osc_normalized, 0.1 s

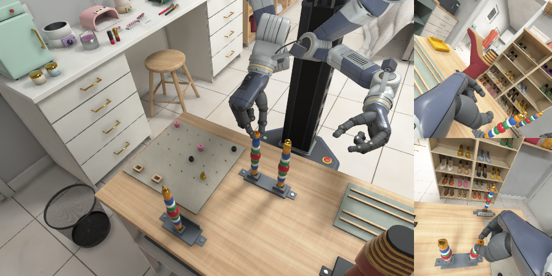R 562 43 195, 16 34 -93, 91 -42 0, 3, tips 16 33 125, 16 58 127, 7 44 67, -10 42 59, -22 41 53. L 473 235 174, 78 -60 -18, -61 -79 0, 21, tips 16 -21 125, 15 -72 125, 7 -44 74, -10 -40 66, -22 -39 60. Base. Camera 992 237 652, -55 -45 -71, -55 83 -9

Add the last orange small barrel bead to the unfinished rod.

[0.000, 0.000, -0.016, 0.000, 0.000, 0.000, 1.00, 0.000, 0.000, 0.000, 0.000, 0.000, 0.000, 0.000, 0.000, 0.000, 0.000, 0.000, 0.000, 0.000, 0.000, 0.000, 0.000, 0.000, 0.000, 0.000, 0.000, 0.000, 0.55, 0.000, 0.000, 0.000, 0.000, 0.000, 0.000, 0.000, 0.000, 0.000, 0.000, 0.000, 0.000, 0.000, 0.000, 0.000, 0.000, 0.000, 0.000]
